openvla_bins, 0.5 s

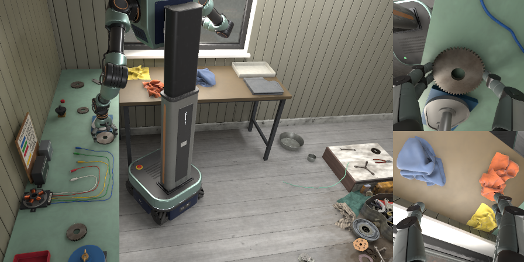R -122 -582 2122, -8 79 61, -74 37 -57, 126, tips 0 -75 146, 12 74 147, -12 74 147. L -512 34 1695, -11 75 66, -84 29 -46, 90, tips 0 53 146, 12 -54 147, -12 -53 147. Base. Camera 1123, 8 -79 -61

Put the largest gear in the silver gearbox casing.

128 128 128 128 128 128 255 128 128 128 128 128 128 128 128 128 128 118 120 117 131 123 149 128 127 127 128 128 127 128 129 128 128 128 128
